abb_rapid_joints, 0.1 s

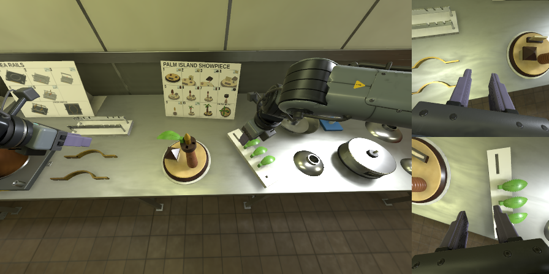R joints 134 32 -126 108 -60 24 -45, 511 -166 211, 17 9 -98, 49 -87 0, 45. L joints 152 74 -126 118 -79 14 -65, 467 377 284, 43 -15 -89, -33 -95 0, 32. Torso joints 554. Base. Camera 231 -2 635, 56 -1 -83, -2 -100 0
T_ROB_R: MoveAbsJ [134.1,31.8,-126.3,108.0,-60.0,23.7,-44.9], vmax, fine, tool0;
T_ROB_R: g_MoveTo 45.4;
T_ROB_L: MoveAbsJ [152.1,74.0,-126.3,118.0,-78.8,14.1,-64.6], vmax, fine, tool0;
T_ROB_L: g_MoveTo 32.2;
Set_torso [553.5];
Set_base [0.0,0.0,0.0];

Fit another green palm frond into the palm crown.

T_ROB_R: MoveAbsJ [132.4,37.6,-125.9,109.3,-60.0,21.5,-57.4], vmax, fine, tool0;
Set_base [0.0,0.1,0.0];
